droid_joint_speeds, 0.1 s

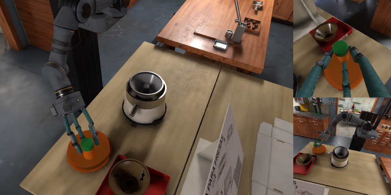R joints 17 73 69 75 73 46 7, 403 -608 90, 64 -40 -66, -17 -91 38, 61. Torso joints 807. Camera 738 -919 835, -24 63 -74, 90 42 7

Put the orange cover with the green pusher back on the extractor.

[0.00, 0.00, 0.00, 0.00, 0.00, 0.00, 0.00, 0.83, 0.000]
